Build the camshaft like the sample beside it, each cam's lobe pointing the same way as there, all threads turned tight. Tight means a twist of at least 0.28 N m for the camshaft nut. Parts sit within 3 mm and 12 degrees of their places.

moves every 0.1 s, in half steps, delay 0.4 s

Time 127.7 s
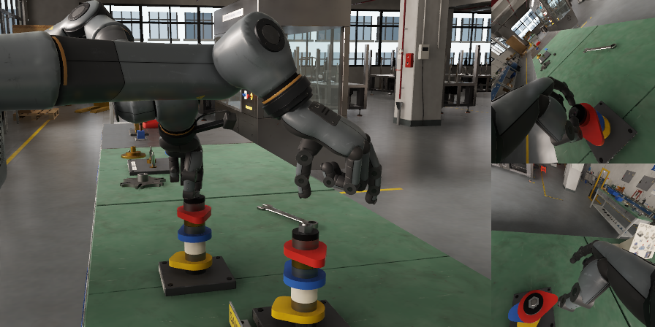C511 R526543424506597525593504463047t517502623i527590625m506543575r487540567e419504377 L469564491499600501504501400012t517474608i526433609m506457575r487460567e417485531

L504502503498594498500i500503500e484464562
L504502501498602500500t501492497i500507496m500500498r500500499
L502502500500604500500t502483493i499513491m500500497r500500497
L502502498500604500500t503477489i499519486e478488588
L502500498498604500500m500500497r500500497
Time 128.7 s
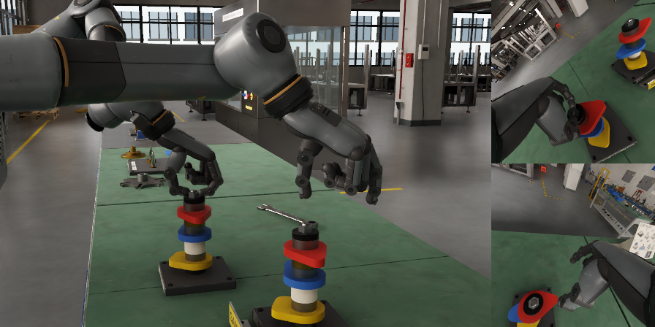C511 R526543424506597526593504463047t517502623i527590625m506543575r487540567e419504377 L471564491500600500401500484005t516470607i525441609m506457571r487460563e410476560

L500500498498568500500m500500497r500499497
L503500496500560500500e511534520
L501500496502562500500e528590548
L500500498502568500500m500499498r500499499e536624551
L500500498500574502500e538638531
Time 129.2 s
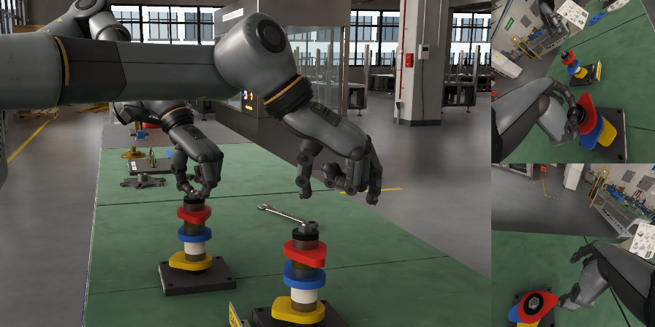C511 R526543424506597525593504463047t517502623i527590625m506543575r487540567e419504377 L472564491499600500425499566005t516470608i525441609m506457567r487460559e406477573

L498500498500572502500
R498500498 L498500498500566500500
L498500498502548500500
L498500500502524500500
hold
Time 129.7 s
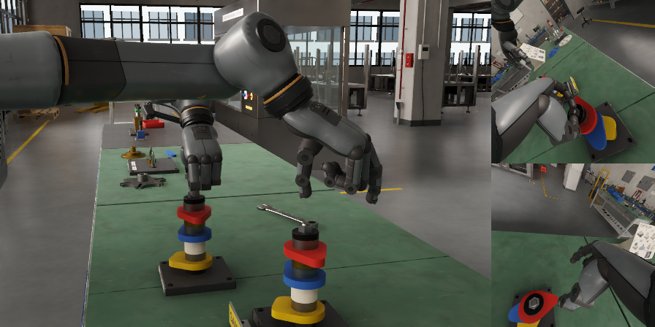C511 R526543424506597525593504463047t517502623i527590625m506543575r487540567e419504377 L472564490499600500482500598006t517470608i525441610m506456564r487458557e413504582

L498500502500502500500
hold
Rt500499500i500501500
Rt500496500i500505500
Rt500490500i501511500
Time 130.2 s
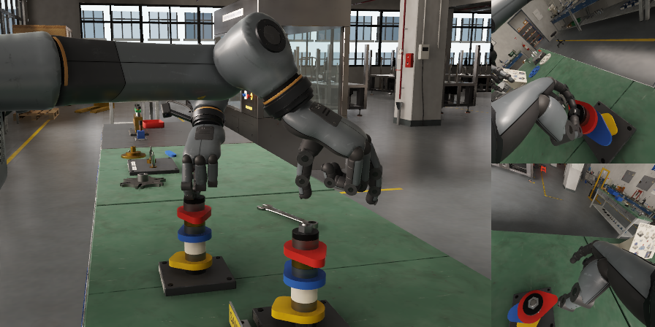C511 R526543424506597525593504463047t517502623i527590625m506543575r487540567e419504377 L472564489499600500504500600007t519471608i525441610m506455564r487458557e416509579

Rt500487499i501513499
Rt500489498i501510498
hold
hold
hold
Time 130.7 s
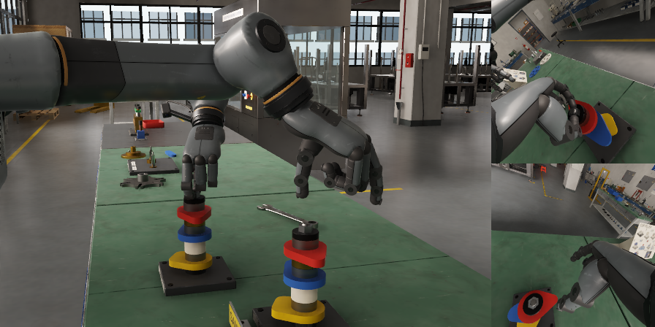C511 R526543424506597526593504463062t517493623i529601625m506543575r487540567e419504377 L472564489499600500503500600006t518471608i525441610m506455564r487458557e416509579

hold
R501500520498498502500t500511502i500499500 Lt502485493i499515490r500499500
R506500545t500516501i499493500 L500498500t501496499i500504498r500499500
R511502568496496501500t500518496i499491500 L500496500t500501500i500499500r500501500
R513504582492492501500t500515490i499492499 L500492502t500502500i500498500r500501500
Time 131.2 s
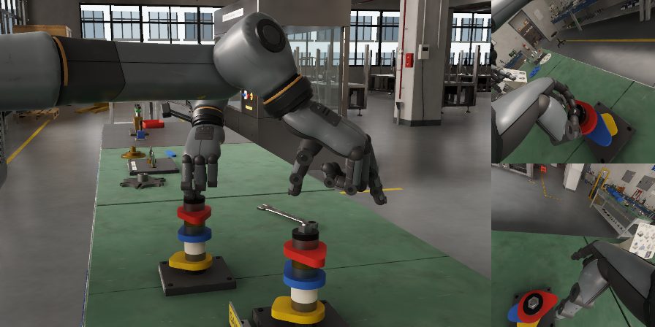C511 R526543424506597526593504463068t516488621i529601625m506543575r487540567e419504377 L472564489499600500503500600006t518471608i525441610m506455564r487458557e416509579

R515506601492492501500t501513485i500492494 L497480508500498500500t500502500i500498500
R517508615492492501500t500511488i499490488 L496468518500494500500t500503499i500498499
R519508626492492501500t500507494i499489485e577528573 L496466528502482502500t500506499i501492499m500501503r500500502
R521506632492492501500i499490488 L495468536501466506500t500510500i501488499m500500506r500501505
R521504632492492499500t500503499i500499500 L491470549499454508500t500513504i502484501m500501507r500501507
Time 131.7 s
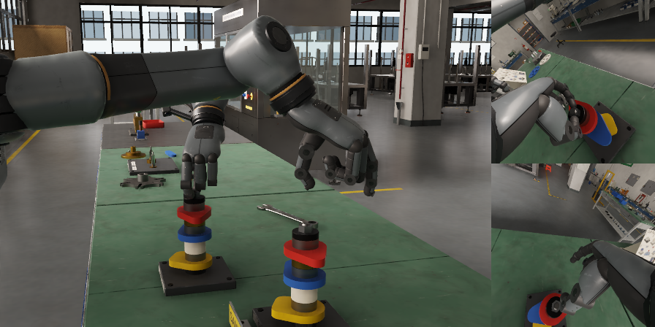C511 R528544440504598521594504467041t517509617i528591625m506543575r487540567e428510381 L471563490499600500504500600009t518472608i525439611m506455564r487458557e416509579

R521506630492492499500t501508498i500496501m500500498r500500498 L488470563499446510500t499515510i501485507m500500506r500501506
R521506630492492501500t500502500i500498499m500501500r500500501 L485470579499442510500t500509508m500500505r500500505e431460561
R521506630492492501500i500498496r500500501 L482472590497440510500t500505503i501494505m500500504r500500503e421460560
R521506630492492499500t500497501i500500497r500500501 L481476596495440509500t500501500e411466559
R519504626492492499500t500498500i500497499 L479480598495440509500
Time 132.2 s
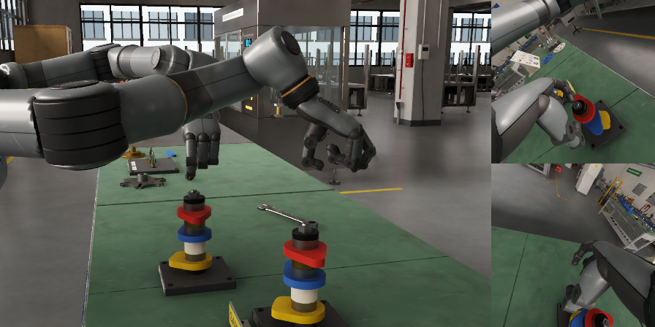C511 R534546477501599513597502475024t517520607i527578613m506543574r487540566e451519408 L470554501494600500470499595031t517487612i527422612m506457571r487460563e406501590

R519504614492492499500t500504499i499491498m500500498r500500498 L479480596495440509500
R517504599492490497500t500499500i500498500m500499500r500500499 L481482594493440509500
R514504579494492497500t500499500r500500501 L482484586493440507500
R510504558494494499500r500500501 L484488575493442505500
R508504531m500500501 L486492557493448505500
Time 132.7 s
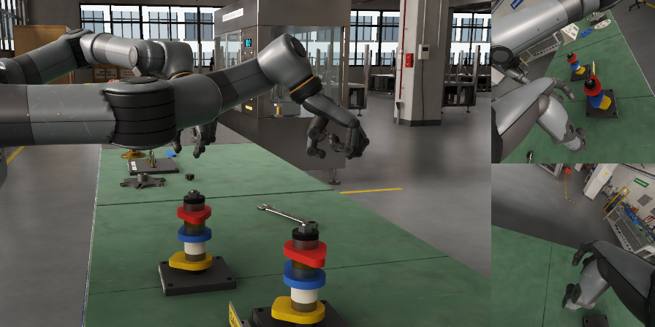C511 R539547508499600505598502481022t517520608i526574609m506544575r487540567e459518435 L465548524488599491427498568039t517492616i527416617m506457575r487460566e387494603

R505502509500498498500i500501500 L490496541493454505500e457494506
L494500527496464503500
L496502518496474501500
L497502510498486500500
hold
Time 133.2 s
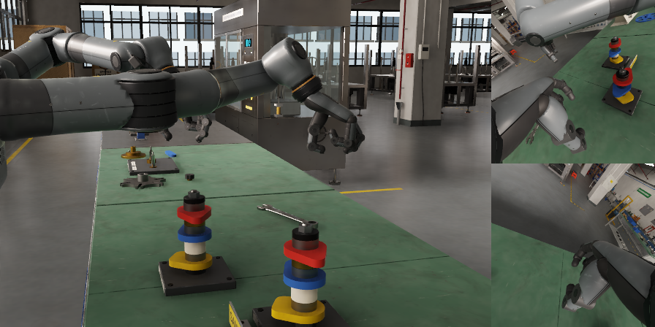C511 R541548525499600499599500487022t517520607i526572609m506543575r487540567e456516460 L460545544491597478403496522039t517492616i527416617m506457575r487460566e366492610

L500500502
hold
R500500500
R498500500 L500500500500498500500
R498500500 L500500500 B500500505
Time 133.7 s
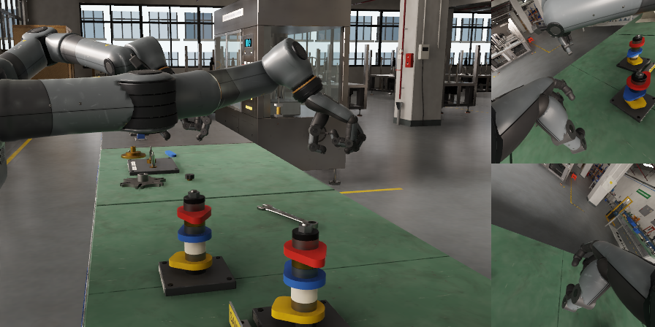C511 R542548525500600500599500487022t517519607i526573609m506543575r487540567e456516460 L460545548495597475400496506039t517492616i527416617m506457575r487460566e361492611

B502500517
B504500535
R499500506 L499500504 B505500551
R498500510 L499500508 B506500562
B506500567
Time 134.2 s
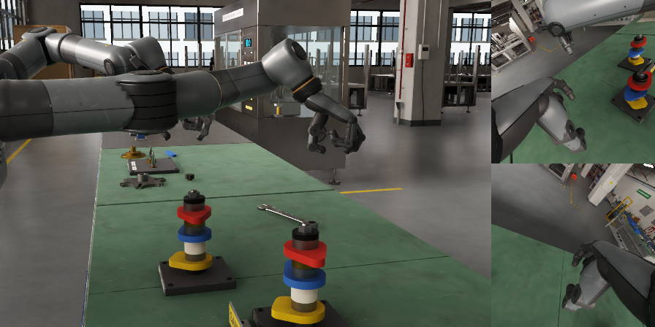C511 R541548526500600500599500488022t517519607i526573609m506543575r487540567e456516460 L460545548495597475400496505039t517492616i527416617m506457575r487460566e361492611

B506500566
B506500559
B505500548
B503500533
R502500496 B501500516
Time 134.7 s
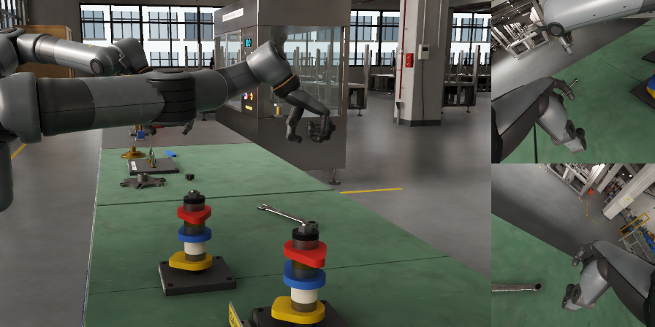C511 R531548568500600500600500509022t517519607i526573609m506543575r487540567e462516482 L447545572500597474401496484039t517492616i527416617m506457575r487460566e339492612

R504498493 L501500494
hold
R502500496
hold
hold
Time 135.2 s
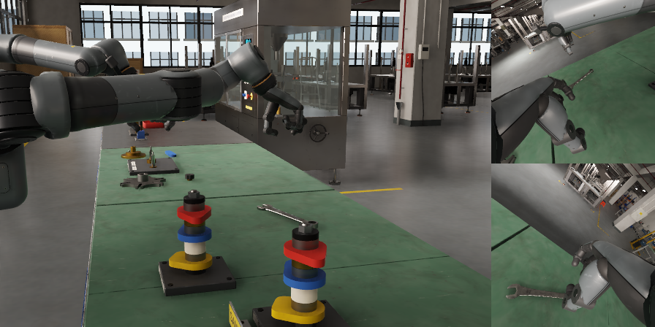C511 R520548591500600500598500522022t517519607i526573609m506543575r487540567e463516501 L436545585504597474405496470039t517492616i527416617m506457575r487460566e321492610

hold
L500498500
hold
hold
hold
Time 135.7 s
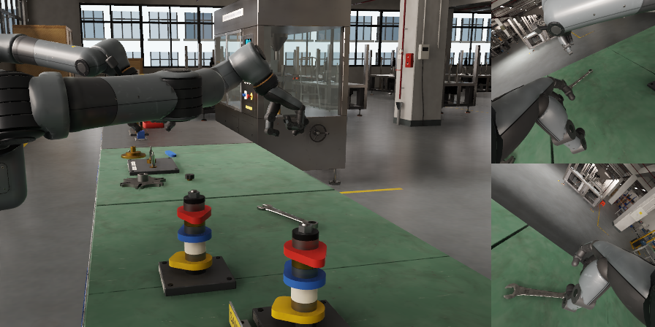C511 R521548591500600500598500522022t517519607i526573609m506543575r487540567e463516500 L436545584504597474404496471039t517492616i527416617m506457575r487460566e322492610

Re502486496
Re503472495
Re501460489
Re498458495
R500498500e495456497
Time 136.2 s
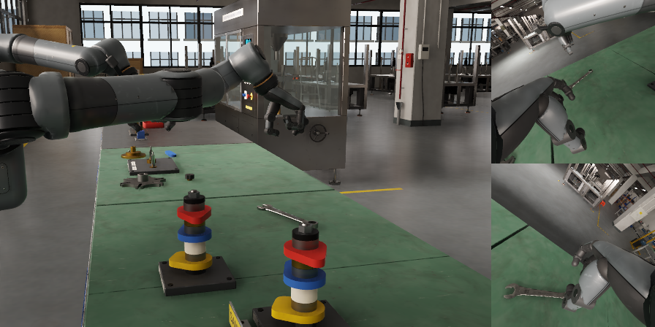C511 R521548591500600500598500522022t517519607i526573609m506543575r487540567e463516500 L436545585504597474404496471039t517492616i527416617m506457575r487460566e321492610

Re491458500
Re487458502
Re485460508
Re482462509
R498500499e480464512
